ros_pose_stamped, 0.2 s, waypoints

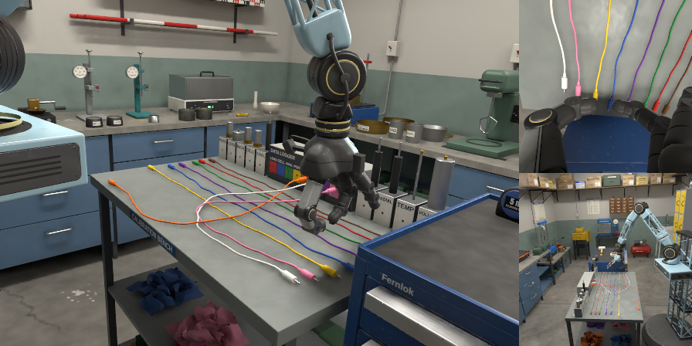R 513 -346 934, 8 -1 -100, 99 -6 8, 22, tips 0 -24 158, 30 125 157, 0 22 160, -30 124 157. Base. Camera -106 -686 1242, 74 61 -29, 65 -76 6
pose: {position: {x: 0.5135, y: -0.3463, z: 0.9339}, orientation: {x: 0.727, y: 0.685, z: 0.026, w: 0.031}}
gripper: {position: 0.0223}
thumb: {thumb_x: 0.0000, thumb_y: -0.0238, thumb_z: 0.1579}
index: {index_x: 0.0303, index_y: 0.1251, index_z: 0.1567}
middle: {middle_x: 0.0000, middle_y: 0.0218, middle_z: 0.1602}
ring: {ring_x: -0.0303, ring_y: 0.1244, ring_z: 0.1567}
base: {forward: 0.0000, left: 0.0000, turn_left: 0.000}

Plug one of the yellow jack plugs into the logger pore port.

pose: {position: {x: 0.4972, y: -0.3583, z: 0.9337}, orientation: {x: 0.765, y: 0.643, z: 0.022, w: 0.023}}
gripper: {position: 0.0226}
thumb: {thumb_x: 0.0000, thumb_y: -0.0237, thumb_z: 0.1580}
index: {index_x: 0.0303, index_y: 0.1250, index_z: 0.1568}
middle: {middle_x: 0.0000, middle_y: 0.0221, middle_z: 0.1604}
ring: {ring_x: -0.0303, ring_y: 0.1245, ring_z: 0.1566}
base: {forward: 0.0002, left: 0.0000, turn_left: 0.000}
